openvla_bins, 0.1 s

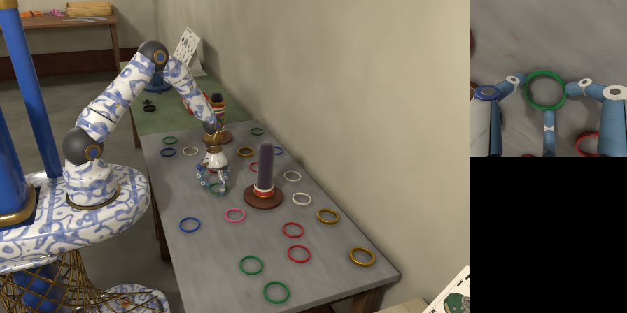R -68 117 1404, 5 93 37, -40 -32 86, 63, tips 0 -50 149, 30 19 133, -29 17 133. Base. Camera 837, 2 -85 -52

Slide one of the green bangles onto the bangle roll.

128 128 128 128 128 128 86 128 128 128 128 128 128 128 128 128 128 128 128
